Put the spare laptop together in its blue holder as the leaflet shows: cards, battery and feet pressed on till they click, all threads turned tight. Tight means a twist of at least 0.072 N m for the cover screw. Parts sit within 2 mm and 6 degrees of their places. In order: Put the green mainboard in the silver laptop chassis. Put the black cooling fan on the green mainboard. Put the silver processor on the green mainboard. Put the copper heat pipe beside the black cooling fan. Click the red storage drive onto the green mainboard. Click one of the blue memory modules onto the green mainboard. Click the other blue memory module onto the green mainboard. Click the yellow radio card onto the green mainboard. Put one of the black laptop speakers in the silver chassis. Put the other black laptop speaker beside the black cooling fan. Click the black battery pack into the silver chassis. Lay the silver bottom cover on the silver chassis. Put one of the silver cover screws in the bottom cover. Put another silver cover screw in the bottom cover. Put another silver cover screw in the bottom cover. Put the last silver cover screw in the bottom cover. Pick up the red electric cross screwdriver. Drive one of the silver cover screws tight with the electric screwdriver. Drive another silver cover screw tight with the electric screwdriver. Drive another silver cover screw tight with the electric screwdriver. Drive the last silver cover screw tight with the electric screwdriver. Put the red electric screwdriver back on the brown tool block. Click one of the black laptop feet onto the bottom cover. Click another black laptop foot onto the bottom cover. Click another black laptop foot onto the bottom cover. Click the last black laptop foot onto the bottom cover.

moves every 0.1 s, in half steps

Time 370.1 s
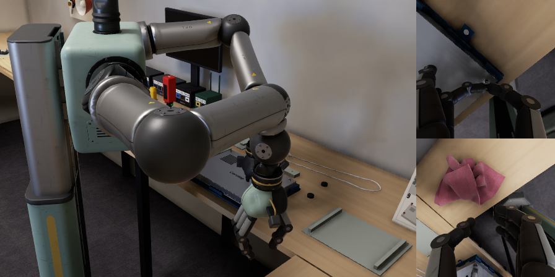C525 R531644433500600500402500482036t500472645i523526646m500526647r477526647e489559376 L537675527501600504483504401003t500512629i523410639m500492631r477410639e519562584

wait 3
L497500502
L497502502
hold
L497502500
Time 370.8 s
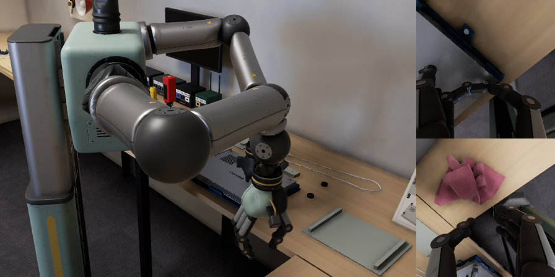C525 R531644433500600500402500482036t500472645i523526646m500526647r477526647e489559376 L537675527501600504483504401003t500512629i523410639m500492631r477410639e519562584

L497502500
L498502501
L497502502
hold
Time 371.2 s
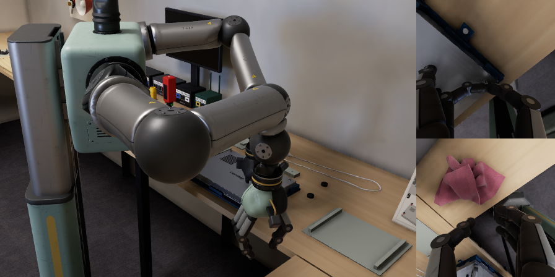C525 R531644433500600500402500482036t500472645i523526646m500526647r477526647e489559376 L537676527501600504483504401003t500512629i523410639m500492631r477410639e520562584

L496500501
L497502500
L498504501
L498504501
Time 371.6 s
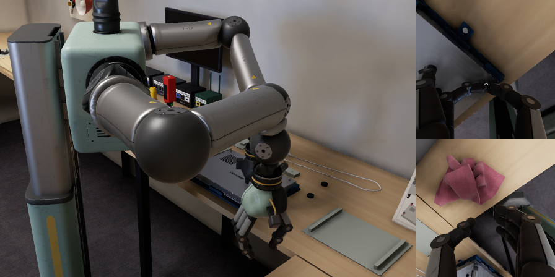C525 R531643433500600500402500482036t500472645i523526646m500526647r477526647e489559376 L537676527501600504483504401003t500512629i523410639m500492631r477410639e520563584

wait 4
L498500501
L498498501
L498496501
L498494501
L498492501
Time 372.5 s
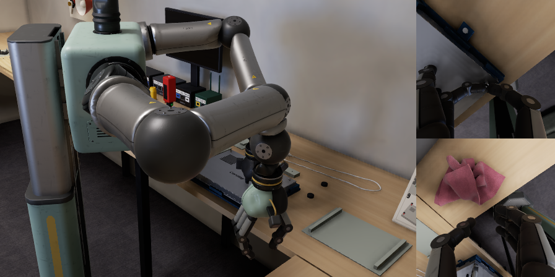C525 R531644433500600500402500482036t500472645i523526646m500526647r477526647e489559376 L537676527501600504483504401003t500512629i523410639m500492631r477410639e520563584

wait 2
L498498501t500498499r500499500
L498498501
hold
Lr500500499
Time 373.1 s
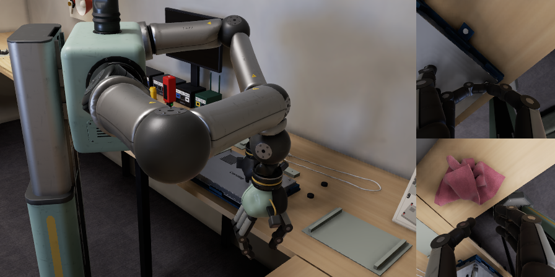C525 R531644433500600500402500482036t500472645i523526646m500526647r477526647e489559376 L537675527501600504483504401000t500510628i523410639m500495629r477409638e520562584

Lr500499499
Lr500499499
Lr500499500
Li500499499r500501500
Lt500501500i500496497m500499500r500498499
Lt500504500i500491494m500494501r500493494
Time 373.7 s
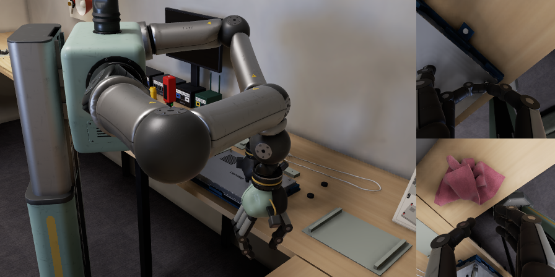C525 R531644433500600500402500482036t500472645i523526646m500526647r477526647e489559376 L537675527501600504483504401000t500511628i523408637m500494629r477407637e520562584

Lt500507500i500490492m500490501r500489492
Lt500506501i500491493r500491493
hold
hold
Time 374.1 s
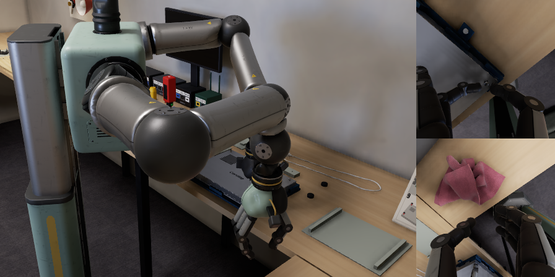C525 R531644433500600500402500482036t500472645i523526646m500526647r477526647e489559376 L537675527501600504483504401013t500516629i523399630m500485630r477398630e520562584

Lt500501500
hold
L497492502e499490496
L497488502
L498490501
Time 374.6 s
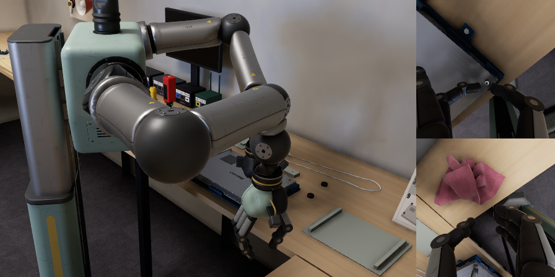C525 R531644433500600500402500482036t500472645i523526646m500526647r477526647e489559376 L537674527501600504483504401014t500517629i523397629m500485630r477399630e519561584

hold
L498498501
hold
hold
L497486500
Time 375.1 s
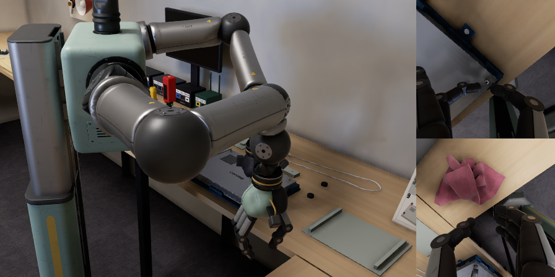C525 R531644433500600500402500482036t500472645i523526646m500526647r477526647e489559376 L537674527501600504483504401014t500517629i523397629m500485630r477399630e519560584

L497474500
L497480502
hold
L500498503
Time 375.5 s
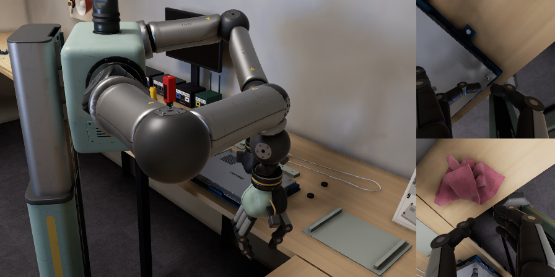C525 R531644433500600500402500482036t500472645i523526646m500526647r477526647e489559376 L537671527501600504483504401014t500517629i523397629m500485630r477399630e519558584

hold
L498498501
hold
Lt500503503i500501501m500497503r500500499
Lt500515512i500508506m500486511r500506505
Lt500535519i500517512m500464518r500514510
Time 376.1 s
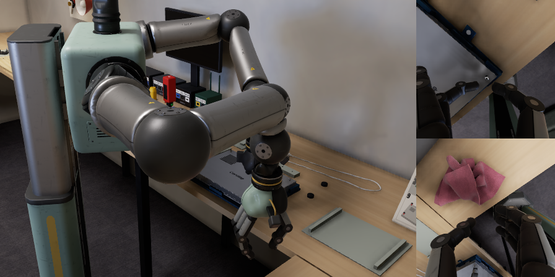C525 R531644433500600500402500482036t500472645i523526646m500526647r477526647e489559376 L537670527501600504483504401028t500523635i523402633m500477637r477403634e519558584

Lt500550515i500522514m500452514r500521513
Lt500544506i500521512m500456505r500516509
Lt500530499r500509504
Lt500516496m500487497r500501499
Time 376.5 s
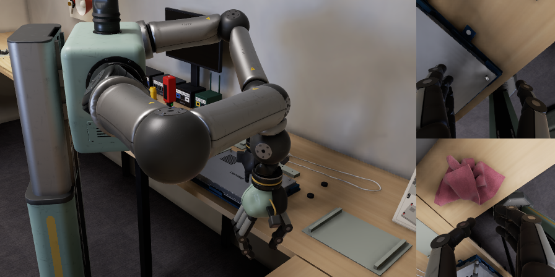C525 R531644433500600500402500482036t500472645i523526646m500526647r477526647e489559376 L537671527501600504483504401123t500570647i523423646m500430647r477426648e519558584

Lt500508498i500504501m500495499r500497497
hold
L498490501t500498499i500504500m500504500r500502498
L498472501t500493500i500507500m500508500r500506498
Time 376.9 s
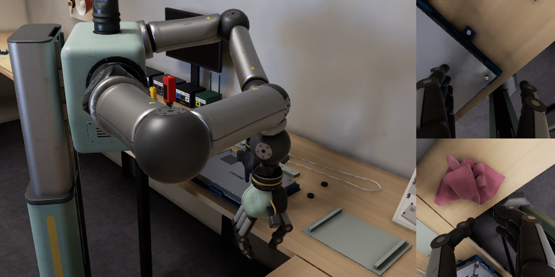C525 R531644433500600500402500482036t500472645i523526646m500526647r477526647e489559376 L537669527501600504483504401126t500573645i523428647m500429647r477429649e519558584

L497468502t500490500i500509500m500511500r500510498
L496482501t500490500i500510500m500511500r500507498
Lt500491500i500511500m500511500r500507499
Lt500493499i500511499m500511499r500508499
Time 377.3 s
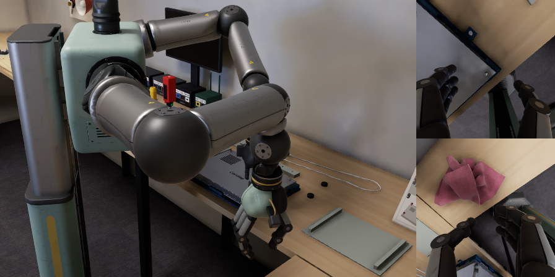C525 R531644433500600500402500482036t500472645i523526646m500526647r477526647e489559376 L537666527501600504483504401102t500562646i523441647m500442647r477440647e518555585

Lt500494499i500511499m500511499r500509499
Lt500494499i500511500m500511500r500510499
Lt500493500i500511501m500511501r500511500
Lt500492500i500506500m500506500r500511500
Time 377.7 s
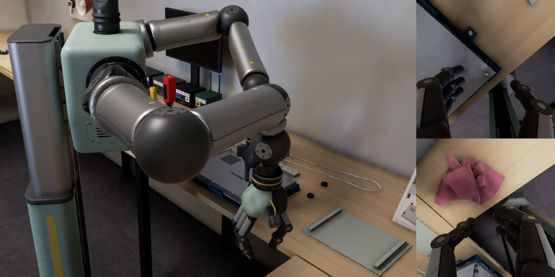C525 R531644433500600500402500482036t500472645i523526646m500526647r477526647e489559376 L537666527501600504483504401083t500556645i523454647m500455647r477452646e518555585

L498496501t500491500i500505500m500505500r500506500
R498488501e503488500 L498488501t500491500i500504500m500503500r500505500e500490497
R498474501e503472500 L498474501t500491500r500503500e500476497
R497458502e503460500 L497460502t500492500i500506500m500506500r500507500e500464497
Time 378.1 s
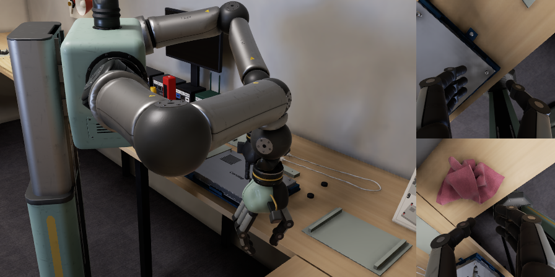C525 R531640433500600500402500482036t500472645i523526646m500526647r477526647e489556376 L537662527501600504483504401070t500546645i523458647m500459647r477458646e518552585

R497448502e501454502 L497450502t500502500i500501500m500501500r500501500e500456500
R497448502e501454502 L498448501t500501500r500501500e499454498
R496458501e501460502 L498458501t500499500i500499500m500499500e500462497
R497460500e503460500 L498460501t500497500m500498500r500499500e500464497
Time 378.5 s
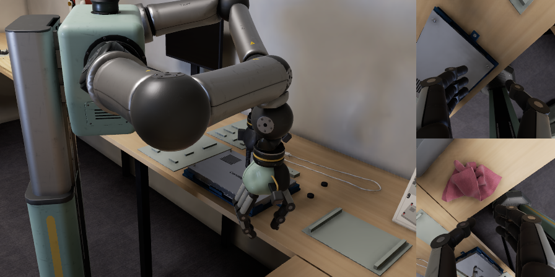C525 R531630433500600500402500482036t500472645i523526646m500526647r477526647e489547376 L537652527501600504483504401068t500546645i523459647m500460647r477460646e518543585

R498456501e504456502 L498458501m500499500e502460499
R497462502e504458502 L497462502t500498500e502462496
R497476502e504466502 L497476502e502474496
hold
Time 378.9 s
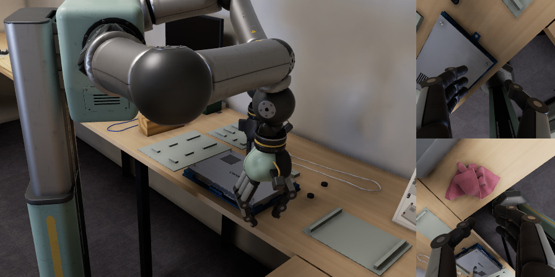C525 R531623433500600500402500482036t500472645i523526646m500526647r477526647e489539376 L537645527501600504483504401066t500544645i523459647m500459647r477459646e518535585

hold
hold
hold
hold
B500498503
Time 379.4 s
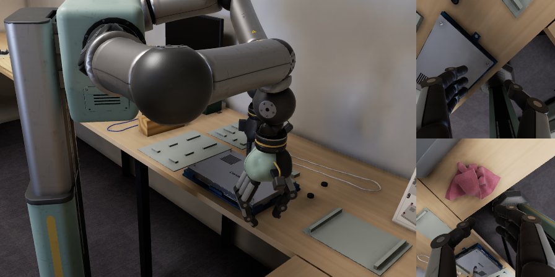C525 R531623433500600500402500482036t500472645i523526646m500526647r477526647e489538376 L537646527501600504483504401066t500543645i523459647m500459647r477459646e518535585

B499492515
B497483532
B496475548
B496468559
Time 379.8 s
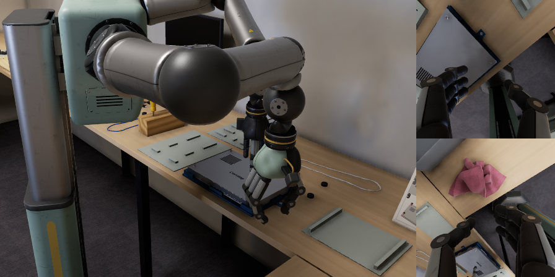C525 R537623437500600500403500474036t500472645i523526646m500526647r477526647e501539376 L535646530501600504492504400066t500543645i523459647m500459647r477459646e511535586

B495465564
B495465566
B496469561
B497474549
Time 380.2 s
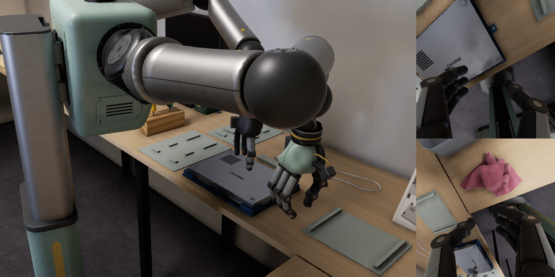C525 R551623443500600500410500456036t500472645i523526646m500526647r477526647e526538377 L531645535500600504511504401066t500543645i523459647m500459647r477459646e497535586

B497481537
B498490520
hold
hold
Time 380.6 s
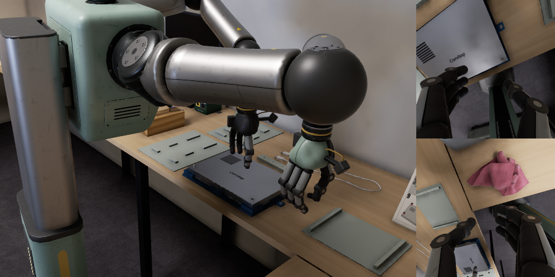C525 R556623447499600500414500450036t500472645i523526646m500526647r477526647e536538380 L529646537500600504518504402066t500543645i523459647m500459647r477459646e491535586

hold
hold
hold
hold
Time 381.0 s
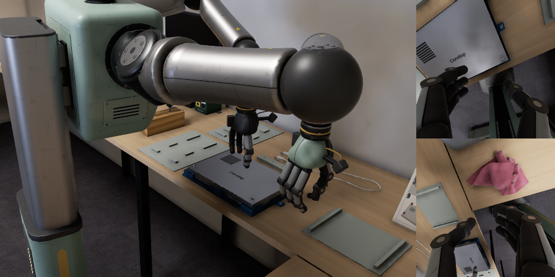C525 R555623447500600500414500450036t500472645i523526646m500526647r477526647e535538379 L529645537500600504518504402066t500543645i523459647m500459647r477459646e491535586

hold
hold
hold
L488494521500486500500
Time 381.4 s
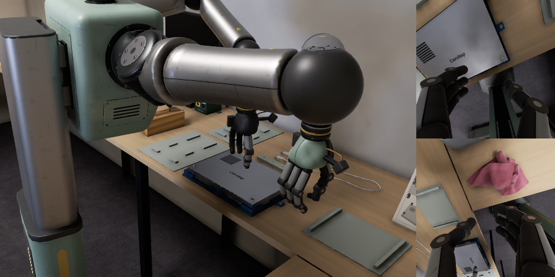C525 R555623447500600500414500450036t500472645i523526646m500526647r477526647e535538379 L529645537500600504518504402066t500543645i523459647m500459647r477459646e491535585

L475490544500468500500
L463486570499450498500
L454484589499438498500
L450482597497432500500
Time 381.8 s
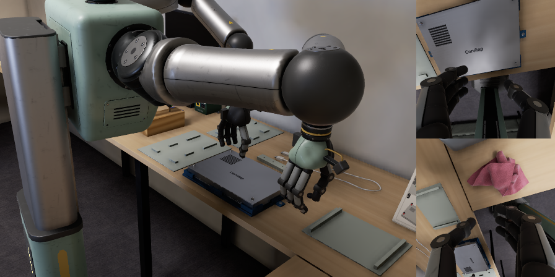C525 R555623447500600500414500450036t500472645i523526646m500526647r477526647e535538379 L522643551499600504550504414066t500543645i523459647m500459647r477459646e482534599

L450480597497432500500
L450480594500432500500
L452482593500430500500e420496560
L450482594500430500500e417492552
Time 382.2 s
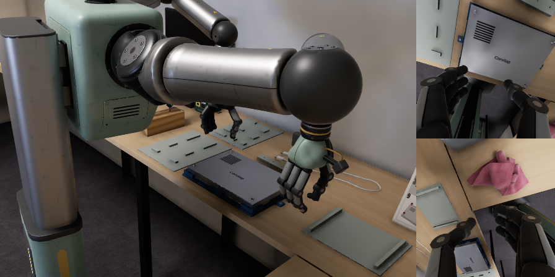C525 R555623447500600500414500450036t500472645i523526646m500526647r477526647e535538379 L512639571498600502587503450066t500543645i523459647m500459647r477459646e464534615

L450480597500432500500
L450480597500432500500
L452482596500432500500
L450484594500432500500
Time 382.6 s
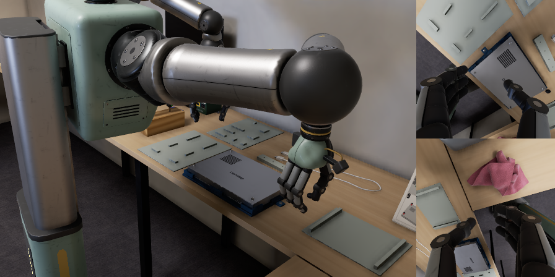C525 R555623447500600500414500450036t500472645i523526646m500526647r477526647e535539379 L502635592498600500600502500066t500543645i523459647m500459647r477459646e444534624

L450482594500432500500
L452480593500434500500e420504517
L452482593500434500500e428504511
L450482594502430499500e429508508
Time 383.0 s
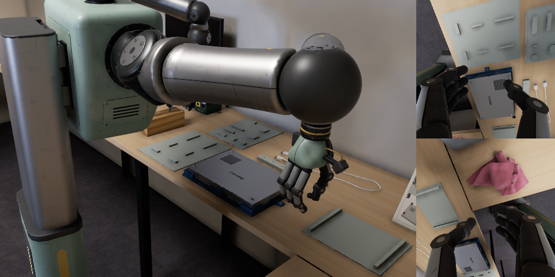C525 R555623447500600500414500450036t500472645i523526646m500526647r477526647e535539379 L491631613498600499587502550066t500543645i523459647m500459647r477459646e424536629

L451482591502432499500
L452480593500434500500
L452482593500434500500
L452482593502432499500
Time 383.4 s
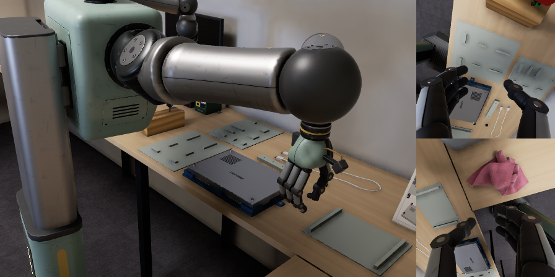C525 R555623447500600500414500450036t500472645i523526646m500526647r477526647e535538379 L481628634499600498550502586066t500543645i523459647m500459647r477459646e411539629

L452480593503432500500
L451480591501432502500e480498497
L452482590500432500500e488490497
L454484592502432499500e493490498
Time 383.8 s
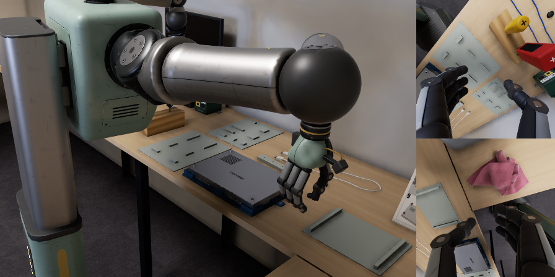C525 R555623448500600500414500450036t500472645i523526646m500526647r477526647e535538379 L471624655500600498500502600066t500543645i523459647m500459647r477459646e404539629

L453486595503432500500e504490499
L453490595501432502500
L456496592501434502500
L465500576501446502500
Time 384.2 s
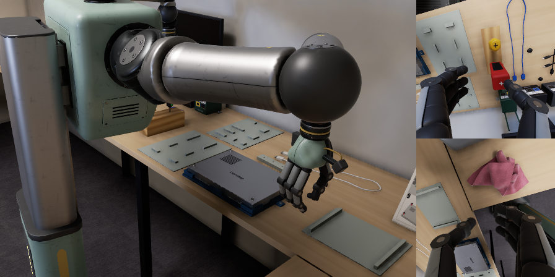C525 R555623448500600500414500450036t500472645i523526646m500526647r477526647e535538379 L461622676500600499451501587066t500543645i523459647m500459647r477459646e407538629

L475500554503462500500
L488498527503480500500
hold
L498496497
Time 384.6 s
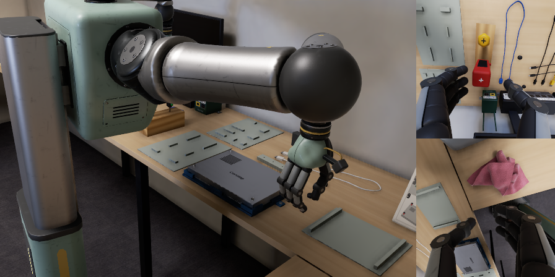C525 R555623448500600500414500450036t500472645i523526646m500526647r477526647e535538379 L458622683500600500436500577066t500543645i523459647m500459647r477459646e410539629

hold
hold
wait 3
L499498496
L501498494
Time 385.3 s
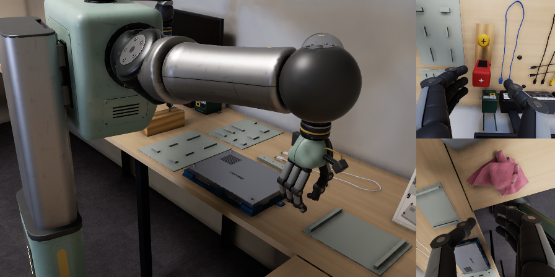C525 R555623448500600500414500450036t500472645i523526646m500526647r477526647e535538379 L458622683500600500436500577066t500543645i523459647m500459647r477459646e410539629

hold
hold
hold
L506504498500498500500
L513512498
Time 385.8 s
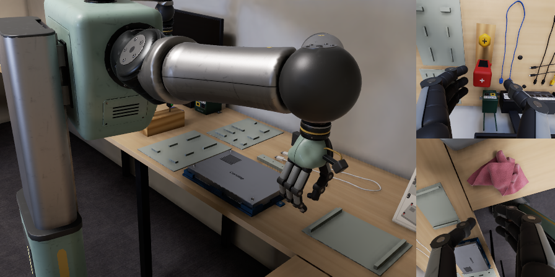C525 R555623448500600500414500450036t500472645i523526646m500526647r477526647e535538379 L459623683500600500436500577066t500543645i523459647m500459647r477459646e410539629

L518528497
L516542498
L509550498
L502552499
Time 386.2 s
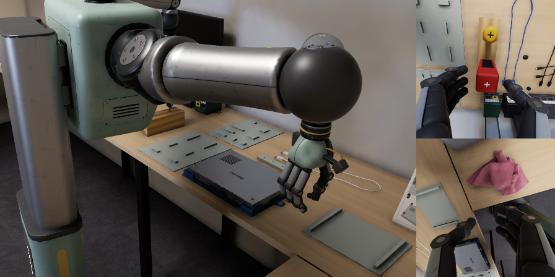C525 R555623448500600500414500450036t500472645i523526646m500526647r477526647e535538379 L462631683500600500436500576066t500543645i523459647m500459647r477459646e414542630

L499554498
L498556497
L499556498e516520501
L499554498e516516501
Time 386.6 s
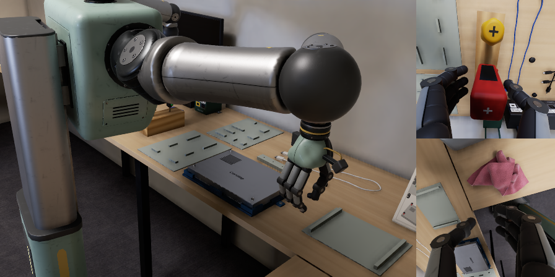C525 R555623448500600500414500450036t500472645i523526646m500526647r477526647e535538379 L462644683500600500436500576066t500543645i523459647m500459647r477459646e416547630

L500542497e511520502
L498526497
L496516498
L497508500
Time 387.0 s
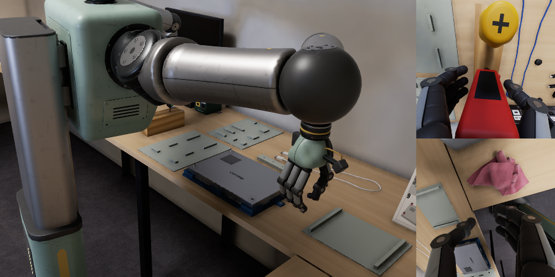C525 R555623448500600500414500450036t500472645i523526646m500526647r477526647e535539379 L462651683500600500436500577066t500543645i523459647m500459647r477459646e417550631

hold
hold
hold
L498500497
hold
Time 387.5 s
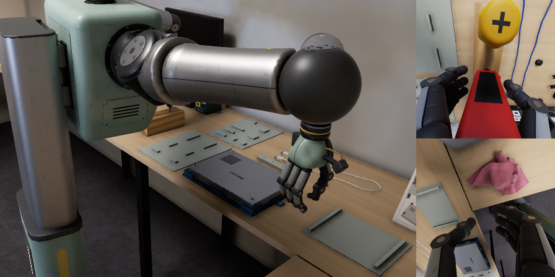C525 R555623448500600500414500450036t500472645i523526646m500526647r477526647e535539379 L462652683500600500436500577066t500543645i523459647m500459647r477459646e417550631

L498500497
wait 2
Lt500498500i500502500m500502500r500502500
Lt500495500i500505500m500505500r500505500
hold
Lt500495500i500505500m500505500r500505500
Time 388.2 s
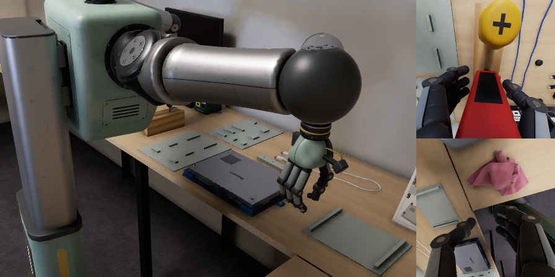C525 R555623448500600500414500450036t500472645i523526646m500526647r477526647e535539379 L462652682500600500436500577062t500541645i523462647m500462647r477462646e417550631

Lt500495500i500505500m500505500r500505500
Lt500495500i500505500m500505500r500505500
Lt500495500i500505500m500505500r500505500
Lt500495500i500505500m500505500r500505500
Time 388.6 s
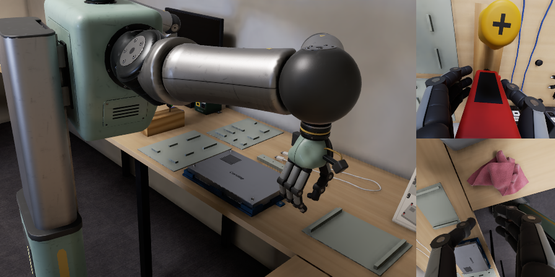C525 R555623448500600500414500450036t500472645i523526646m500526647r477526647e535539379 L462652682500600500436500577050t500536645i523468647m500468647r477468647e417550631

Lt500494500i500505500m500505500r500505500
Lt500494500i500505500m500505500r500505500
Lt500494500i500505500m500505500r500505500
Lt500499500i500506500m500505500r500505500
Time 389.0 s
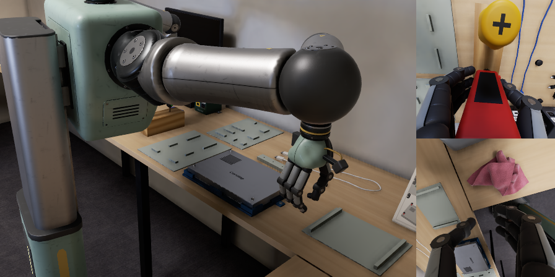C525 R555623448500600500414500450036t500472645i523526646m500526647r477526647e535539379 L462652682500600500436500577040t500530645i523473647m500473647r477473646e417550631

Li500505500m500500499r500505500
Li500501499r500505500
Li500500499r500505500
Lt500483495i500509497m500509498r500507498
Lt500468487i500518495m500517496r500514495
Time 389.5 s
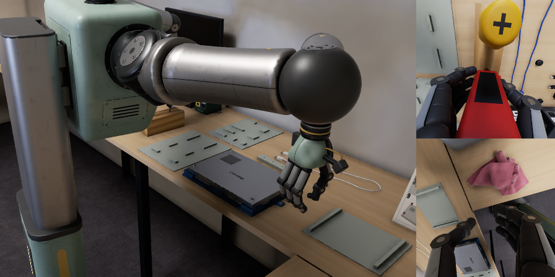C525 R555623448500600500414500450036t500472645i523526646m500526647r477526647e535539379 L462652682500600500436500577037t500529645i523476646m500474646r477477647e417550631

Lt500463483i500521493m500520494r500518493
Lt500470487i500517495m500516496r500514495
Lt500471488i500516495
hold
L499494498
L499490498
L499480498t500469487i500517495m500517495r500515495
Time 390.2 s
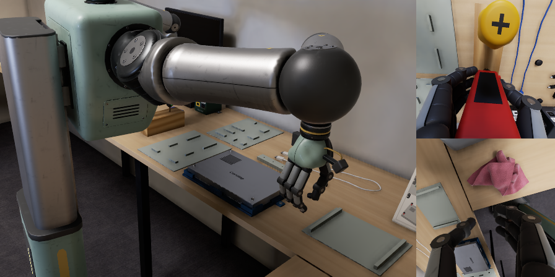C525 R555623448500600500414500450036t500472645i523526646m500526647r477526647e535539379 L462651683500600500436500577036t500528645i523477646m500475646r477478646e417550631

L498468497t500465484i500519494m500519494r500517494
L498456497t500462481i500521493m500521493r500519493
L500448497t500461479i500522492m500523492r500520492
L500440497
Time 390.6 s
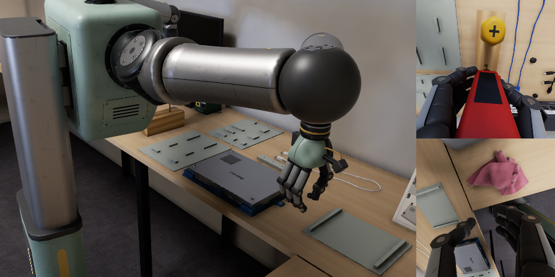C525 R555623448500600500414500450036t500472645i523526646m500526647r477526647e535539379 L462643682500600500436500577035t500528644i523477646m500475646r477478646e415547630

L499440496t500461480
L499446496
L498456497
L499468498
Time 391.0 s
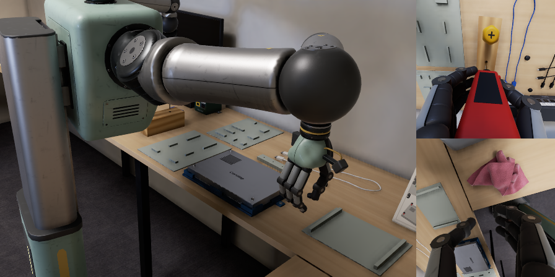C525 R555623448500600500414500450036t500472645i523526646m500526647r477526647e535539379 L462632682500600500436500577035t500528644i523477646m500475646r477478646e413543630

L499480498
L500490497
hold
hold
L498494497
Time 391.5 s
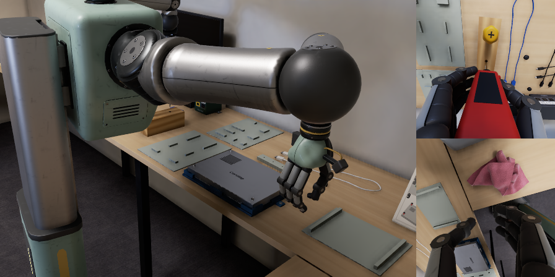C525 R555623448500600500414500450036t500472645i523526646m500526647r477526647e535539379 L462631683500600500436500577035t500528644i523477646m500475646r477478646e413542630

hold
hold
L511498482
L527500462
